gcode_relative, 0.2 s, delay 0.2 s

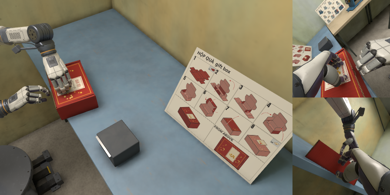R 494 27 842, 81 18 -55, 54 12 83, 24, tips 15 28 124, 23 67 126, 7 66 125, -10 40 66, -21 39 59. L 566 21 892, 0 0 -100, -28 96 0, 36, tips 15 -21 124, 21 -72 125, 4 -72 125, -13 -73 122, -27 -75 109. Camera 781 -718 1604, 14 64 -76, 98 -22 -1

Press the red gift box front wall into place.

T2 G91 G1 X7.0 Y23.5 Z20.2 A0.0 B0.0 C0.0 S36.3
